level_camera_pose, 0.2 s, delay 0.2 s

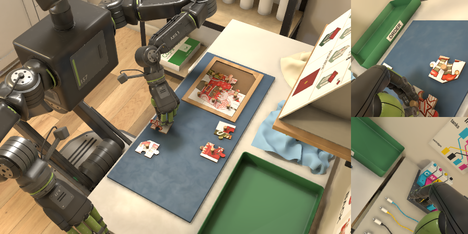R -206 783 344, 0 100 0, 86 0 -50, 96, tips 15 -12 123, 21 106 124, 4 106 125, -13 107 122, -28 104 102. L -40 952 771, -1 100 0, -54 0 84, 6, tips 15 -37 124, 24 -58 126, 6 -57 125, -10 -41 63, -21 -39 57. Base. Camera 1010, 0 77 64, 100 0 0
R449696336500600500586500450096t500500500i500500500m500500500r500500500l500500500 L490738443499600500446500584006t500500500i500500500m500500500r500500500l500500500 B500500500

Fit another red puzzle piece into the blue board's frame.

L493736445499600500446499584000t500497499i500502500m500500499r500500501l501500501
